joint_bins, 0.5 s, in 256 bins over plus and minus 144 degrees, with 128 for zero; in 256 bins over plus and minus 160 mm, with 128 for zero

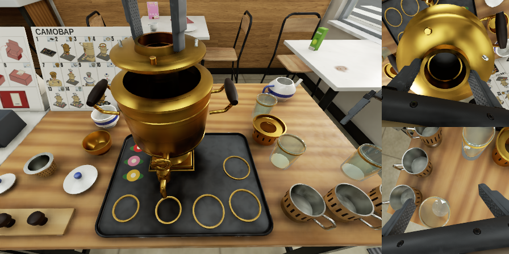R joints 74 75 -69 76 -68 108 -114, 380 -433 142, -24 44 -87, 87 49 1, 110. L joints 126 19 -97 81 -57 100 -150, 429 58 343, 0 -1 -100, 54 84 0, 82. Torso joints 347. Base. Head 0 46. Camera 121 0 441, 69 0 -72, 0 -100 0

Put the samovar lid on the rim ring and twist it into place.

128 128 128 128 128 128 128 255 126 130 126 133 126 123 130 166 128 128 128 128 128 128
